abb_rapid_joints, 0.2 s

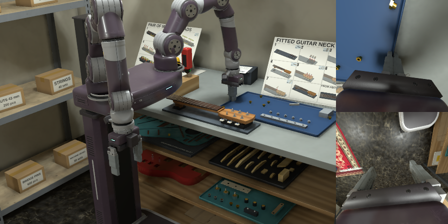R joints 32 21 27 122 0 11 -32, 300 -337 87, 0 0 -100, 0 100 0, 94. L joints 68 33 36 100 0 11 19, 189 503 19, 1 1 -100, -100 5 -1, 4. Torso joints 738. Base. Camera 1188 -1164 767, -60 70 -39, 77 63 -5
T_ROB_R: MoveAbsJ [31.9,21.3,26.6,121.5,0.1,10.6,-32.0], vmax, fine, tool0;
T_ROB_R: g_MoveTo 94.0;
T_ROB_L: MoveAbsJ [67.8,32.6,35.8,99.8,0.5,11.0,19.1], vmax, fine, tool0;
T_ROB_L: g_MoveTo 3.8;
Set_torso [738.2];
Set_base [0.0,0.0,0.0];

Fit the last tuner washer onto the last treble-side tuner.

T_ROB_L: MoveAbsJ [67.8,32.6,35.8,99.8,0.4,11.0,19.1], vmax, fine, tool0;
T_ROB_L: g_MoveTo 19.9;
